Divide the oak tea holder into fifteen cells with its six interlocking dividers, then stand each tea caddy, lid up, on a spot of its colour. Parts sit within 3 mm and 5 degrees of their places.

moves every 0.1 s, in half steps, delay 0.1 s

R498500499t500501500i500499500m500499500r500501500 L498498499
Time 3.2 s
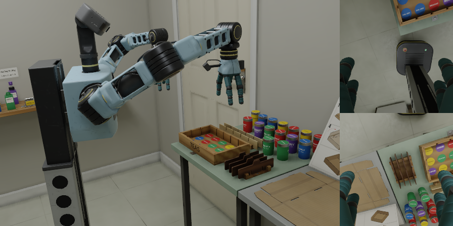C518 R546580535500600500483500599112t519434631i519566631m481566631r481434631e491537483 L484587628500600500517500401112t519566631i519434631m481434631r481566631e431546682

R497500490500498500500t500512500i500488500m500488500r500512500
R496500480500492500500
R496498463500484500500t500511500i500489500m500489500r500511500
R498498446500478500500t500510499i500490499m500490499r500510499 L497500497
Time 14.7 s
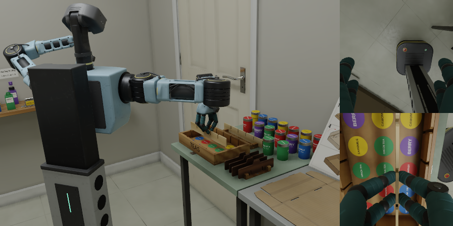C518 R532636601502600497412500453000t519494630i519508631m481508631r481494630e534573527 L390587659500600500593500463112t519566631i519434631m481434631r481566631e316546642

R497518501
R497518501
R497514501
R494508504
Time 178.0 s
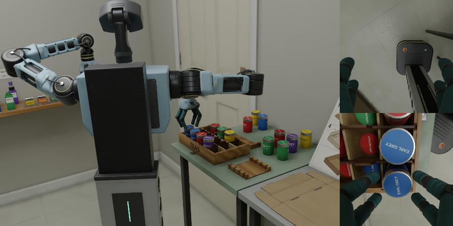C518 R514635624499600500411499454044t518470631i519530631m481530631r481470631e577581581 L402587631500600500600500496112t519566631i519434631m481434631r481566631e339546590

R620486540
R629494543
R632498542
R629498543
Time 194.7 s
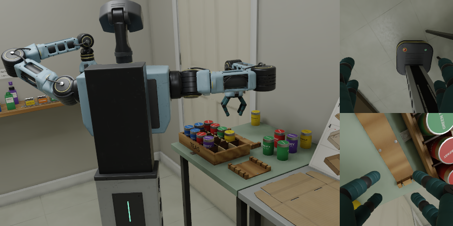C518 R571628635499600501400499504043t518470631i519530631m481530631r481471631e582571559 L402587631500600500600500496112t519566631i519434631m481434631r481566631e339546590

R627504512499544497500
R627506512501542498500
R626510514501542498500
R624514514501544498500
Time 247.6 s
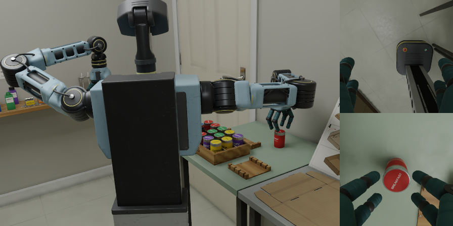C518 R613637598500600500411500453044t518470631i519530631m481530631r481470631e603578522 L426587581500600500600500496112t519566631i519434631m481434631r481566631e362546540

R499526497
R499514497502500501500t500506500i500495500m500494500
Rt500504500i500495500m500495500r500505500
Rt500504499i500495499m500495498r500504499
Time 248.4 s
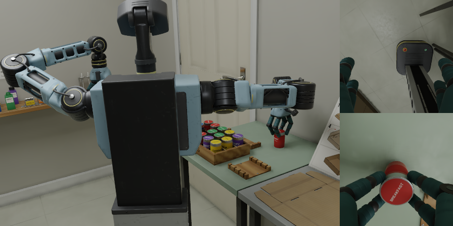C518 R613643598500600501412500453028t518478631i519522631m481522631r481478630e603579522 L426587581500600500600500496112t519566631i519434631m481434631r481566631e362546540

R496472499t500505499i500491498m500490497r500507498
R489444500i500492498m500491498
R471416505i500492498m500492498r500507498e502480501
R449400508
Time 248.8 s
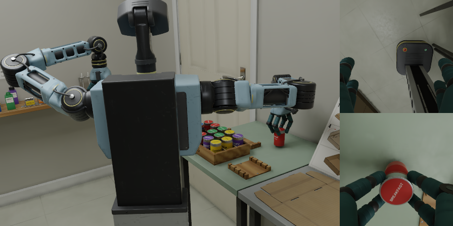C518 R612639598500600501411500454028t519478631i519522631m481522631r481478631e603578522 L426587581500600500600500496112t519566631i519434631m481434631r481566631e362546540

R425402514t500506498i500491497m500490497r500508497
R405412518t500507498i500490497m500489497r500509497
R390430523r500510497
R381444526t500508498i500489497m500488496
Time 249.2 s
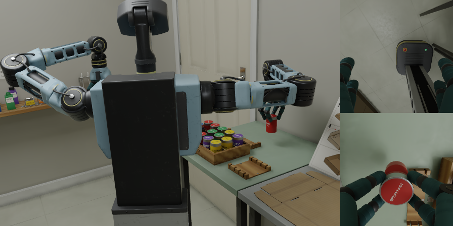C518 R602623601500600501411501454028t519478631i519523631m481522631r481478630e603575524 L426587581500600500600500496112t519566631i519434631m481434631r481566631e362545540

R374460526r500511497
R372472527
R370484527
R369490529
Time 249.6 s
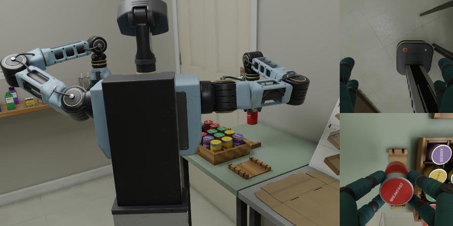C518 R581615606500600501411501454028t519478631i519522631m481522631r481478630e600576533 L426587581500600500600500496112t519566631i519434631m481434631r481566631e362545540

R369494529e457506574
R370496527t499507498r500510497e450506576
R370500527e444506576
R370504527e438508574
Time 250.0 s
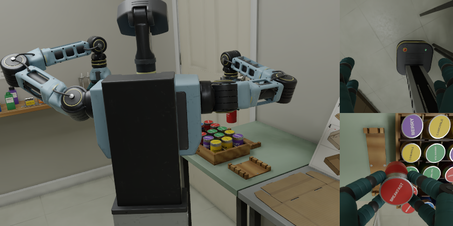C518 R558614611500600501411501454028t519478631i519522631m481522631r481478630e593578545 L425587581500600500600500496112t519566631i519434631m481434631r481566631e362545540

R374516528e433508572
R385528526
R420548517
R459560507
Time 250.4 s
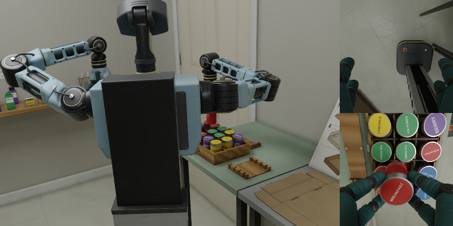C518 R536617616500600501411500454028t519478631i519522631m481522631r481478630e582579557 L425587581500600500600500496112t519566631i519434631m481434631r481566631e362545540

R489550500
hold
hold
R501500496t500504499i501493498m501493498r501506499
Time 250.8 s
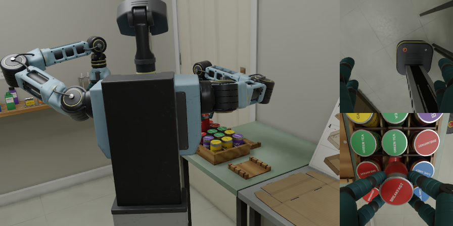C518 R531625618500600501411500454028t519478631i519522631m481522631r481478630e580583559 L425587581500600500600500496112t519566631i519434631m481434631r481566631e362545540

Ri501493498m501493498r501506499
R501504498t500505499i501493498m501492498r501506499
R503522499i501492498m501492498r501508498
R503544497i501492498m501491498r501508498
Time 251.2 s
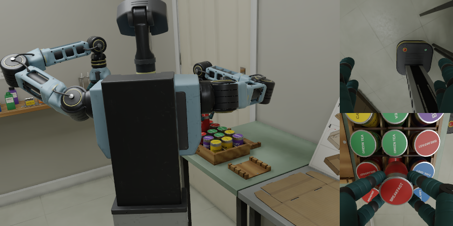C518 R531625617500600501411500454028t519478631i519522631m481522631r481477631e580583559 L425587581500600500600500496112t519566631i519434631m481434631r481566631e362545540

R503566497i501492498m501492498r501508498
R503576497i501493498m501492498r501507498
R501564498t499506498i501491497m501491497r501509497
R501542498t500505499i501493498m501493498r501507498
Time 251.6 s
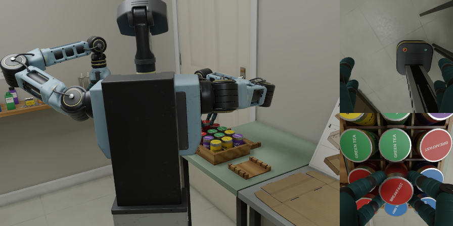C518 R532635617500600501411500453028t519478631i519522631m481522631r481477631e580586558 L425587581500600500600500496112t519566631i519434631m481434631r481566631e362545540

R501520498500500500500t500502500i500498500m500497500r500502500
Rt500499500i500501500m500501500r500499500
R499498497t500497500i500503500m500503500r500496500
R499494497t500499500i500501500m500501500r500499500
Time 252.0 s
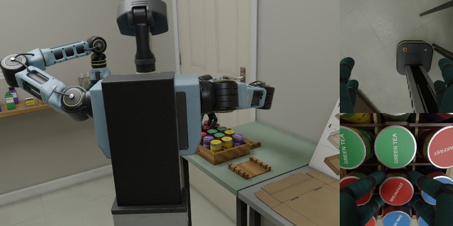C518 R532641618500600501411500454030t519477631i519523631m481523631r481477631e580588558 L425587581500600500600500496112t519566631i519434631m481434631r481566631e362545540

R501484498t500498500i500502500m500502500r500498500
R501476498t500495500i500505500m500505500r500495500
R501478498r500496500
Rr500496500
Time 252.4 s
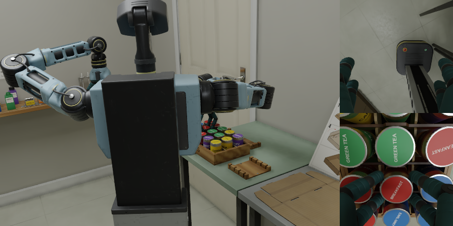C518 R532639617500600501411500454035t519474631i519526631m481526631r481474631e580588558 L425587581500600500600500496112t519566631i519434631m481434631r481566631e362545540

Rt500498500
R501498498
Rm500501500
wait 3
R503500497
hold
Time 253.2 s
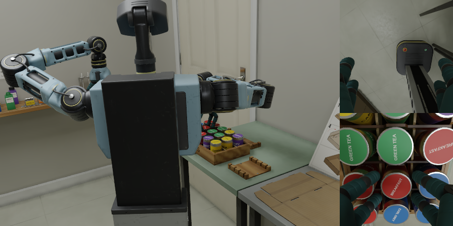C518 R532637617500600501411500454043t519470631i519529631m481530631r481470631e580587558 L425587581500600500600500496112t519566631i519434631m481434631r481566631e362545540

hold
R501498498
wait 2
R501474496
R505448491t500494500i500507500m500506500r500494500
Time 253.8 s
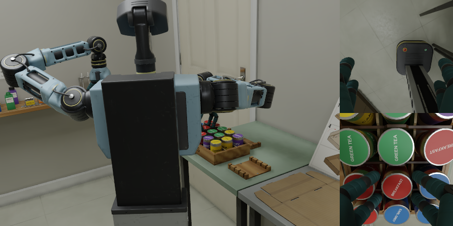C518 R532637617500600501411500454043t519470631i519529631m481530631r481470631e580587558 L425587581500600500600500496112t519566631i519434631m481434631r481566631e362545540

R512416477t500487500i500514500m500513500r500487500
R522402461
R535400442
R547410427r500496500
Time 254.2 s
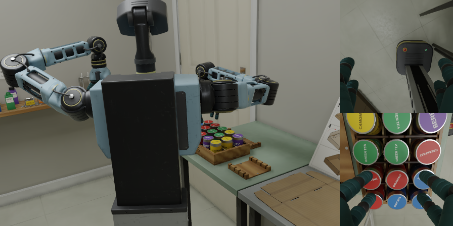C518 R534624613499600501411500454066t519459631i519541631m481540631r481460631e583583556 L425587581500600500600500496112t519566631i519434631m481434631r481566631e362545540

R556428412
R562446401
R567464394
R568480390
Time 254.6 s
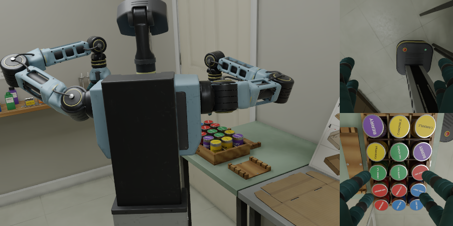C518 R544612599499600502411500454069t519457631i519543631m481542631r481457631e593578546 L425587581500600500600500496112t519566631i519434631m481434631r481566631e362545540

R569492388
R569500388
R569506388
R568510390
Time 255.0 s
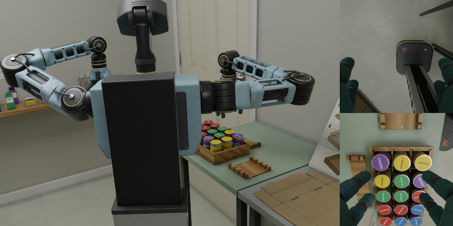C518 R555610580500600502411500454069t519457631i519543631m481543631r481457631e603574526 L425587581500600500600500496112t519566631i519434631m481434631r481566631e362545540

R559514404
R547516421
R528514450497500501500
hold
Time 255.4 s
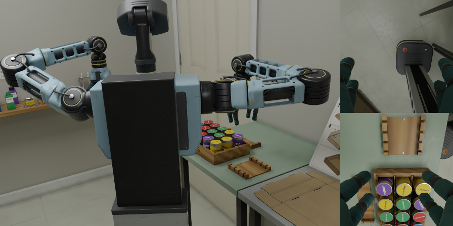C518 R565613564500600501411500454069t519457631i519543631m481543631r481457631e605567501 L426587581500600500600500496112t519566631i519434631m481434631r481566631e362545540

hold
hold
hold
hold
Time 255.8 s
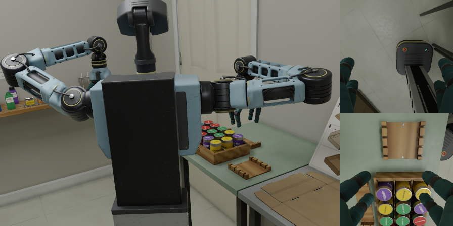C518 R566613563499600500411499454069t519457631i519543631m481543631r481457631e604565497 L425587581500600500600500496112t519566631i519434631m481434631r481566631e362545540

hold
hold
hold
hold
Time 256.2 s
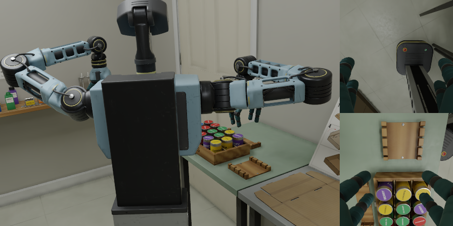C518 R566613563499600500411499454069t519457631i519543631m481543631r481457631e604565497 L425587581500600500600500496112t519566631i519434631m481434631r481566631e362545540

hold
hold
hold
hold
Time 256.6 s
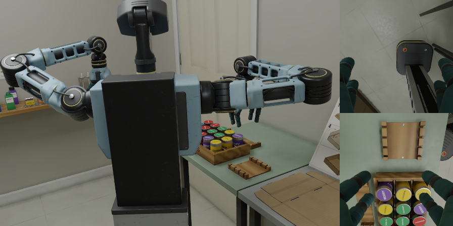C518 R566613563499600500411499454069t519457631i519543631m481543631r481457631e604565497 L425587581500600500600500496112t519566631i519434631m481434631r481566631e362545540

done
